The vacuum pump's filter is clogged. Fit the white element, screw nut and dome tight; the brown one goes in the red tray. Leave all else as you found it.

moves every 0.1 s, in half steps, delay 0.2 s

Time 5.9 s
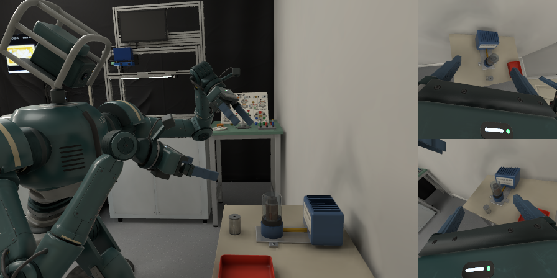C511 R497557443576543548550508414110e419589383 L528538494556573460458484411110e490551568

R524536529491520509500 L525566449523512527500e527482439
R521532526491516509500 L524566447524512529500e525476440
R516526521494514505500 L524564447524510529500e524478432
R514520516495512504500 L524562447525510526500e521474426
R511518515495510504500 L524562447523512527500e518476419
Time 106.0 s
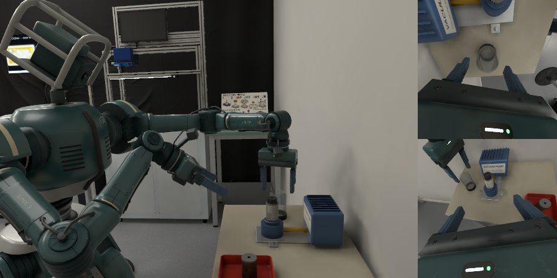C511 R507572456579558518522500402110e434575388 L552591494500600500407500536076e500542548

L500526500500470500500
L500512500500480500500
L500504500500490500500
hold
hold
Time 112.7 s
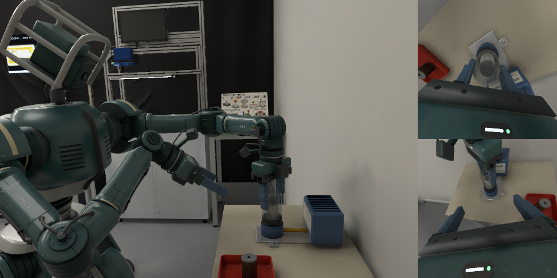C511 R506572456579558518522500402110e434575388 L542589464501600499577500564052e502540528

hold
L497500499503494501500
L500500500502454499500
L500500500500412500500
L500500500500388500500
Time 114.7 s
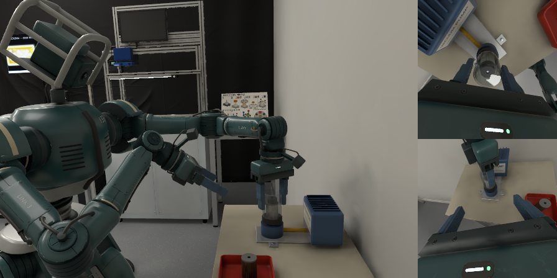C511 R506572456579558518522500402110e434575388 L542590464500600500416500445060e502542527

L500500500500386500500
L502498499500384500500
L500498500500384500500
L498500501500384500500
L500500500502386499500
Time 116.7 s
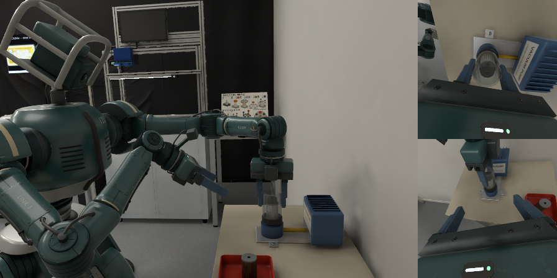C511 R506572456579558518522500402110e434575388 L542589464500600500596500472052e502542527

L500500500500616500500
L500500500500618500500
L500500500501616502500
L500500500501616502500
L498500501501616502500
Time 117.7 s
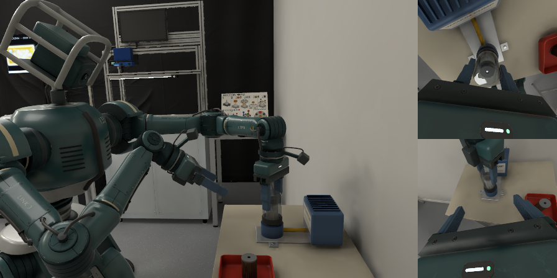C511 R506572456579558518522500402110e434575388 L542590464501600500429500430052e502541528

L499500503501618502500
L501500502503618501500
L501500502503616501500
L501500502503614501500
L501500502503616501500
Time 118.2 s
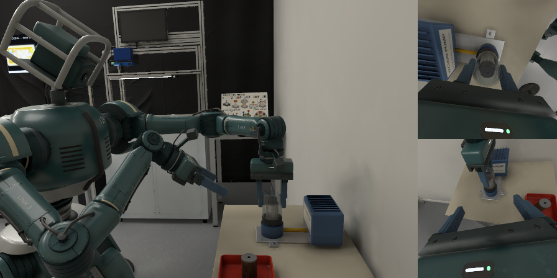C511 R506572456579558518522500402110e434575388 L542590464501600499404501527052e502541528

L501500502503618501500
L501500502503618501500
L501500502503616501500
L501500502502616499500
L503500501502616499500
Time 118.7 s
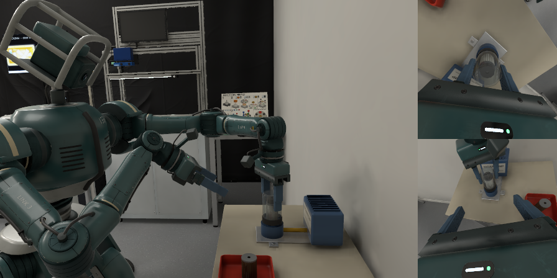C511 R506572456579558518522500402110e434575388 L542590464500600499474501597052e502541528

L503500501502618499500
L503500501502610499500
L502500499502570499500
L502500499502528499500
hold
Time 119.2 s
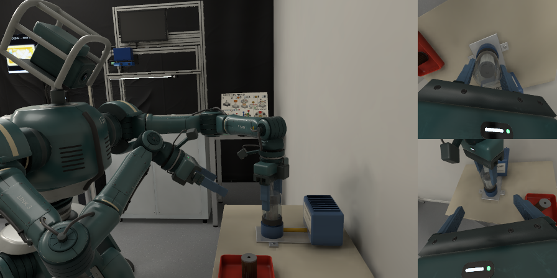C511 R506572456579558518522500402110e434575388 L542590464500600499570501572052e502540528

hold
L502500499502498499510
L502500499502498499508
hold
hold
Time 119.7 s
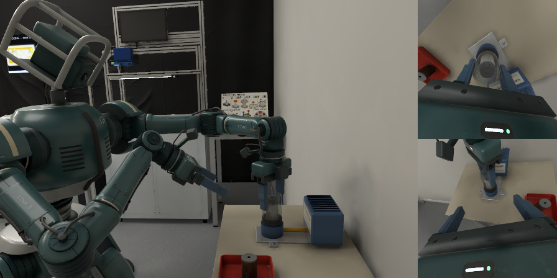C511 R506572456579558518522500402110e434575388 L542590464500600500578501562053e502540528

L500500500500494500500
L500500500500458500500
L500500500500416500500
L500500500500396500500
L500500500499392498500
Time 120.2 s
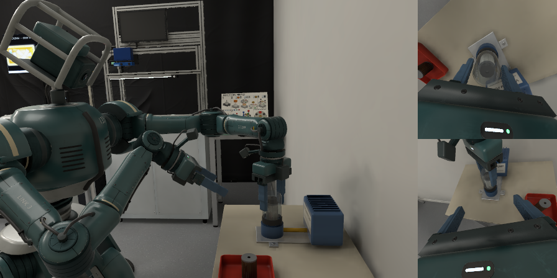C511 R506572456579558518522500402110e434575388 L542590464500600500570500571060e502540527

L500500500500392500500
L498500501500392500500
L498500501500392500500
L500500500502392499500
L500500500500392500500
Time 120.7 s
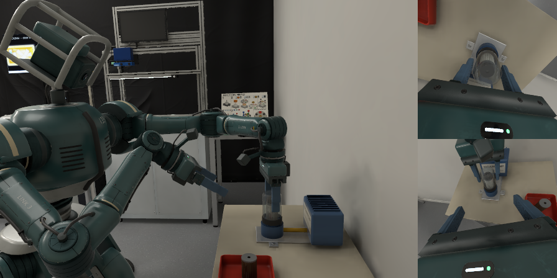C511 R506572456579558518522500402110e434575388 L542590464500600500482500598060e502541527

L499500498500390500500
L500500500500392500500
L500500500500394500500
L500500500502392499500
L501500502502392499500
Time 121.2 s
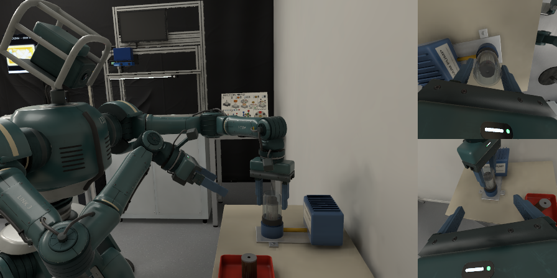C511 R506572456579558518522500402110e434575388 L542590464500600500408500540060e502541527

L500500500499392498500
L500500500499392498500e500498504
L500500500500390500500
L500500500500392500500
L500502500500392500500
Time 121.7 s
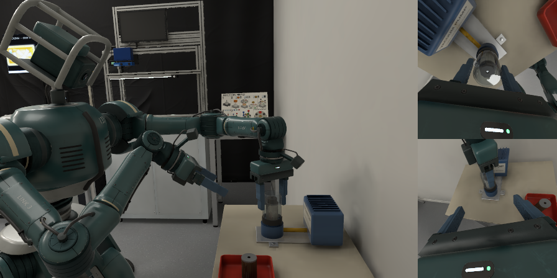C511 R506572456579558518522500402110e434575388 L542590464500600500415500447060e502542528

L500500500502392499500
L500498500502390499500
L500500500500392500500
L500500500500392500500
L500500500500392500500
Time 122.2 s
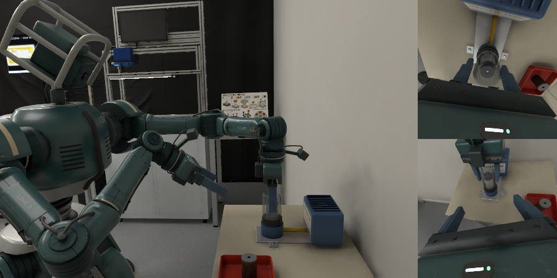C511 R506572456579558518522500402110e434575388 L542590464500600500497500400060e502542527

L499500498500392500500
L500500500500390500500
L500500500502392499500
L500500500502398499500
L500500500500436500500
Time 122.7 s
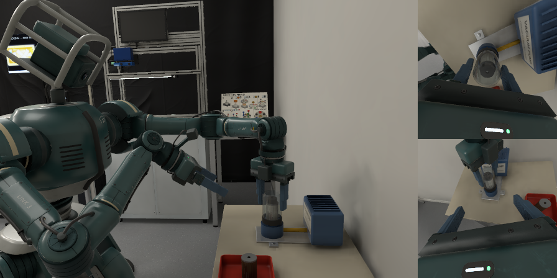C511 R506572456579558518522500402110e434575388 L542590464500600500586500449060e502543527

L500500500500474500500
hold
L500500500500500500460
L500500500500502500460
L500500500500500500460
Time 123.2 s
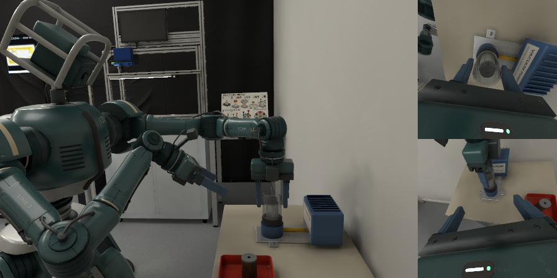C511 R506572456579558518522500402110e434575388 L542590464500600500599500486060e502543527

L500500500500500500500
hold
L500500500500500500460
L500500500500500500490
L500500500500500500490
L500500500500508500490
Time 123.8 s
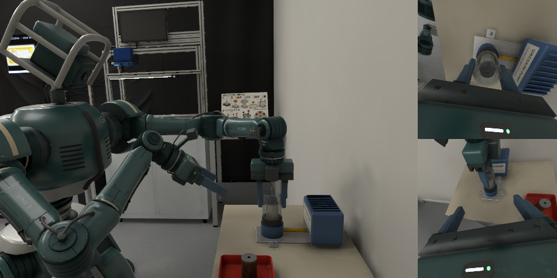C511 R506572456579558518522500402110e434575388 L542590464500600500599500486052e502543527

L500500500500546500500
L500500500500590500500
L500500500500612500500
L500500500498616501500
L500500500498616501500
L500500500498616501500
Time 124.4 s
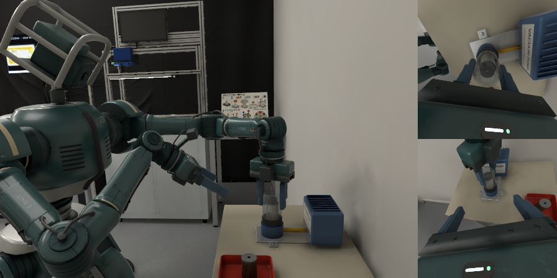C511 R506572456579558518522500402110e434575388 L542590464500600500578500437052e502543527

L500500500499616503500
L500500500501618502500
L500500500501618502500
L500500500501614502500
L500500500501616502500
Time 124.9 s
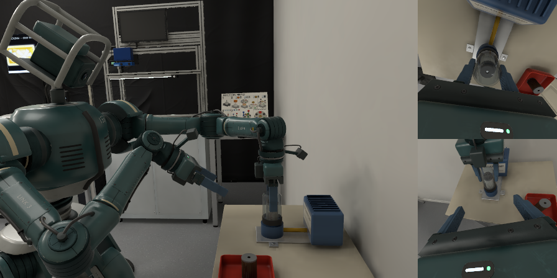C511 R506572456579558518522500402110e434575388 L542590464501600500484500401052e502542527

L500500500501616502500
L500500500501618502500
L500500500501616502500
L500500500501616502500
L500500500503616501500
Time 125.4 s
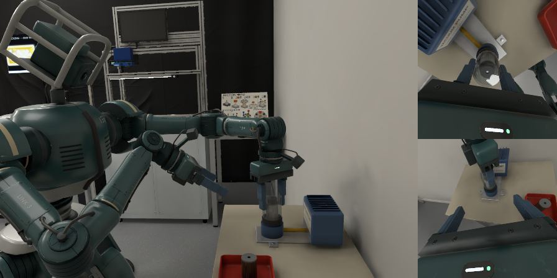C511 R506572456579558518522500402110e434575388 L542590464501600499407500463052e502542528

L500500500503618501500
L501500502503618501500
L501500502503616501500
L501500502503616501500
L500500500503616501500
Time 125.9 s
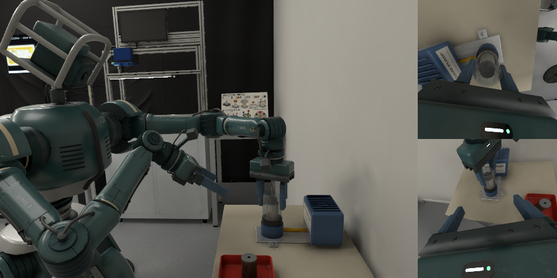C511 R506572456579558518522500402110e434575388 L542590464500600499422501563052e502541528

L500500500503616501500
L501500502502618499500
L501500502502616499500
L501500502502618499500
L501500502502608499500
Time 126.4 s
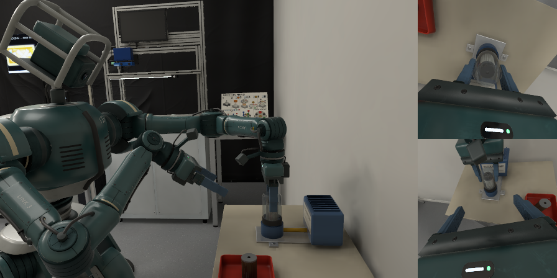C511 R506572456579558518522500402110e434575388 L542590464500600499515501599052e502541528

L500500500502570499500
L501500502502528499500
hold
hold
L501500502502500499510
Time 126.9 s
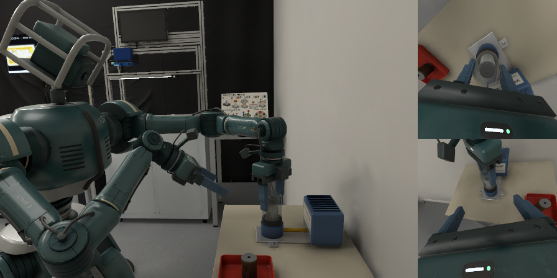C511 R506572456579558518522500402110e434575388 L542590464500600499577501564052e502541528

L501500502502500499508
hold
L499500498
L499500498500492500500
L500500500500454500500
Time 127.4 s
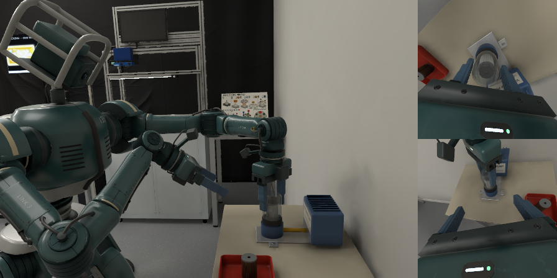C511 R506572456579558518522500402110e434575388 L542590465500600500577500564060e502541528

L500500500500412500500
L500500500500392500500
L499500498500388500500
L500500500500386500500
L500500500499386498500
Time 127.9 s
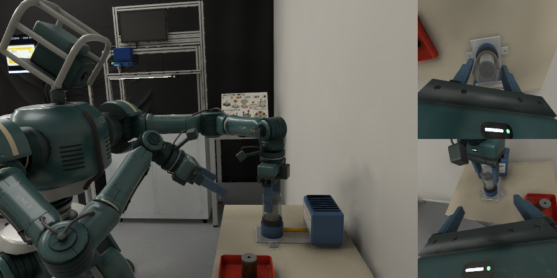C511 R506572456579558518522500402110e434575388 L542590464500600500535500594060e502541527

L500500500501384497500
L500500500500386500500
L500500500500386500500
L500500500500386500500e499496503
L500500500500388500500
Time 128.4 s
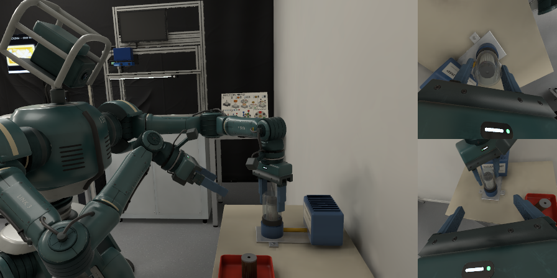C511 R506572456579558518522500402110e434575388 L542590464500600500438500579060e502541527

L500500500500386500500
L500500500500384500500
L500500500502384499500
L500500500502386499500
L500500500500386500500
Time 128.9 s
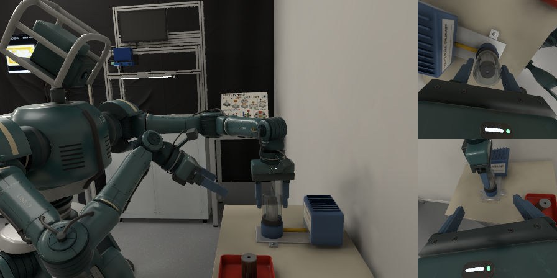C511 R506572456579558518522500402110e434575388 L542590464500600500401500488060e502541527

L500500500499384498500
L500500500502384499500
L500500500500386500500
L500500500500386500500
L500500500500386500500
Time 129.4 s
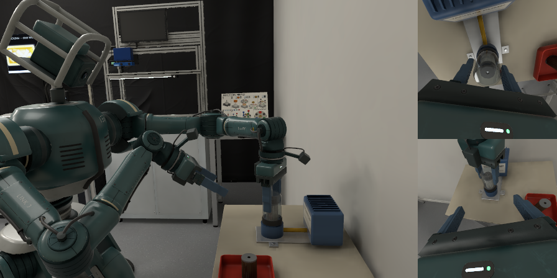C511 R506572456579558518522500402110e434575388 L542590464500600500469500405060e502542527

L500500500502386499500
L500500500502386499500
L500500500500392500500
L500500500500430500500
hold
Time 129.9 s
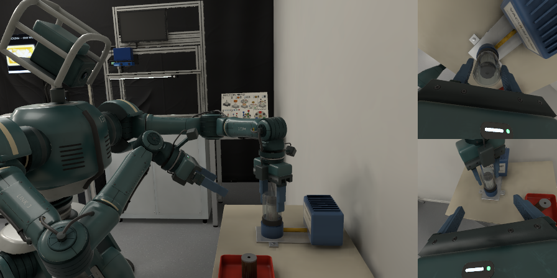C511 R506572456579558518522500402110e434575388 L542590464500600500557500418060e502543527

L500500500500496500500
L500500500500500500460
L500500500500500500460
L500500500500502500460
L500500500500502500490
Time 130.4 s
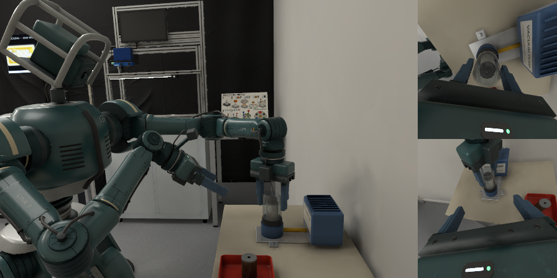C511 R506572456579558518522500402110e434575388 L542590464500600500580500439053e502543527

L500500500500508500490
L500500500500542500490
L500500500500582500500
L500500500500604500500
L500500500500606500500
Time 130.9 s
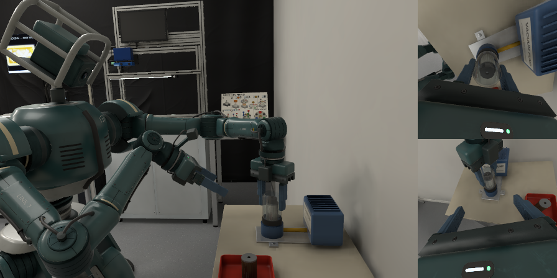C511 R506572456579558518522500402110e434575388 L542590464500600500572500430052e502543527

L500500500498608501500
L498500501498606501500
L498500501499606503500
L498500501501606502500
L498500501501608502500
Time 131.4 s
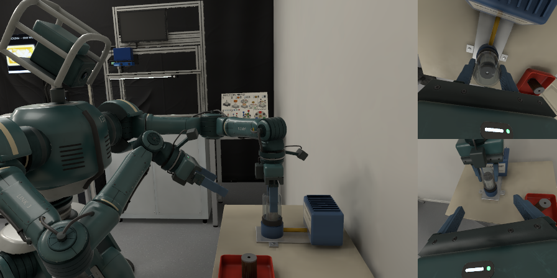C511 R507572456579558518522500402110e434575388 L542590464500600500476500403052e502542527

L498500501501608502500
L499500503501606502500
L499500503501606502500
L499500503501608502500
L499500503501608502500
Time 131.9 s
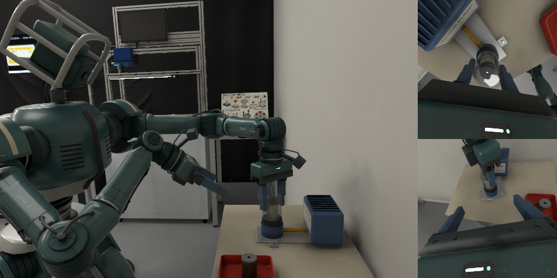C511 R506572456579558518522500402110e434575388 L542590464501600500410501456052e502542528

L499500503501606502500
L501500502501606502500
L501500502503608501500
L502500504503608501500
L502500504503608501500
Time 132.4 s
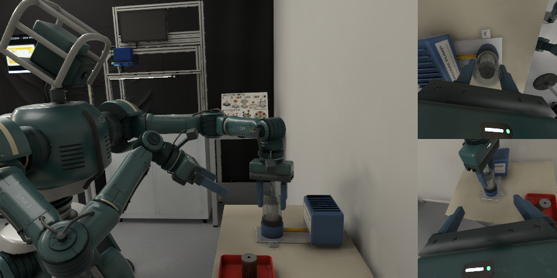C511 R506572456579558518522500402110e434575388 L542590464501600499412501548052e502541528

L502500504503606501500
L501500502503606501500
L503500501503604501500
L503500501503590501500
L503500501502576499500
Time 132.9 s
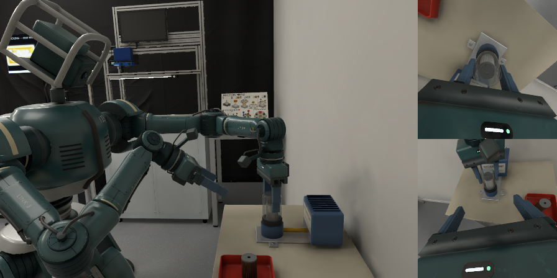C511 R506572456579558518522500402110e434575388 L542590464500600499490501599052e502541528

L503500501502560499500
L503500501502544499500
L503500501502526499500
hold
hold
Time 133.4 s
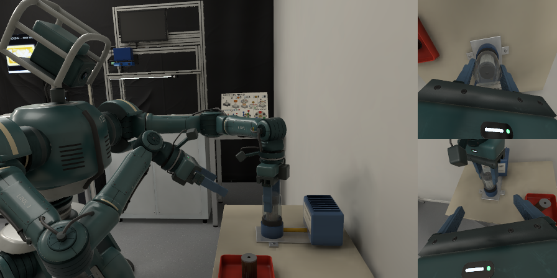C511 R506572456579558518522500402110e434575388 L542590464500600500548500588052e502541528

L498500501500508500520
hold
hold
L500500500500502500500
hold
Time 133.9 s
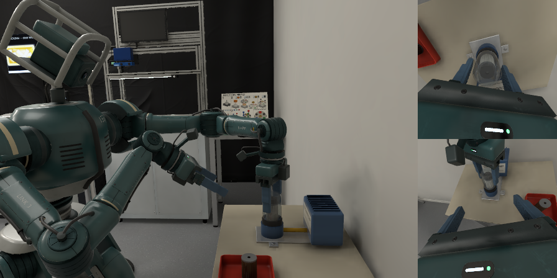C511 R506572456579558518522500402110e434575388 L542590464500600500553500585065e502541528

L500490500500498500500
L500478500500494500500
L500460500500490500500
L499446503499486498538
L495446509494484492500
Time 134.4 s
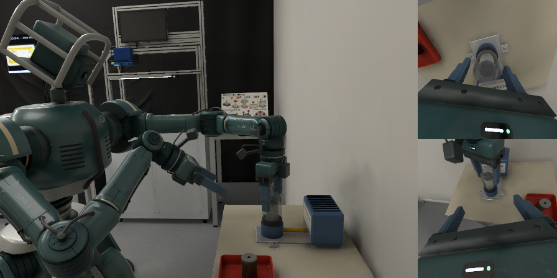C511 R506572456579558518522500402110e434575388 L542588464500600500552500585072e502540528

L492456517489484485500
L492472526486488480500
L490484531482490475500
L487490534479492472500
L484490538479492472500
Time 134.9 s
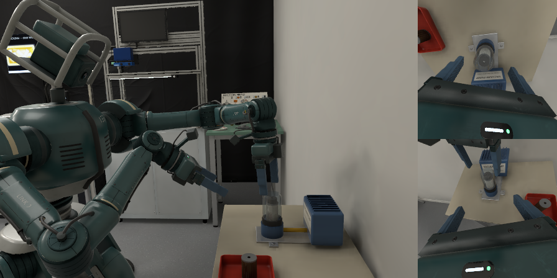C511 R506572456579558518522500402110e434575388 L541577468510599494541502591104e502535537

L484490538479492472500
L485488535479492472500
L485488535479492472500
L485488535480490472500
L484488536480490472500
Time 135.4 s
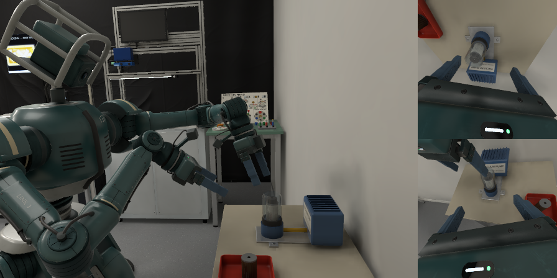C511 R506572456579558518522500402110e434575388 L537574477536590477535509593110e496538560

L484488536479492472500
L485486535479492474500
L486488533483492477500
L489490525487496482500
L493494514492498488500
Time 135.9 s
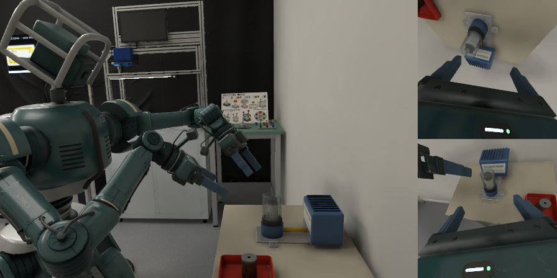C511 R506572456579558518522500402110e434575388 L533571486559573466531518593110e485540578

L498496505
hold
L500500500500500500500
hold
hold
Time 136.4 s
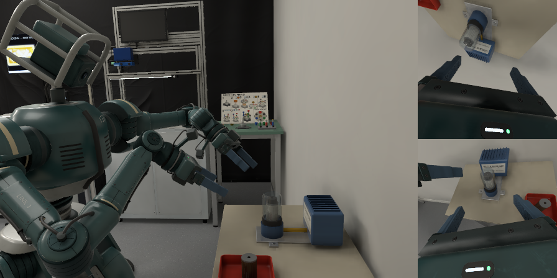C511 R506572456579558518522500402110e434575388 L531569490567565463531521593110e480541583

hold
hold
hold
hold
hold
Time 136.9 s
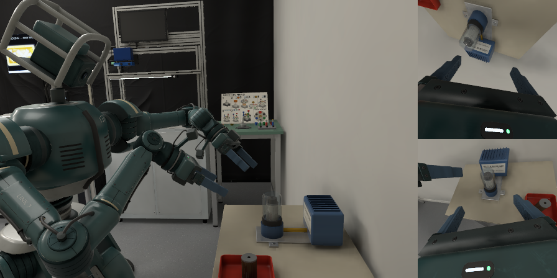C511 R506572456579558518522500402110e434575388 L531569490567564463531521593110e479541583

hold
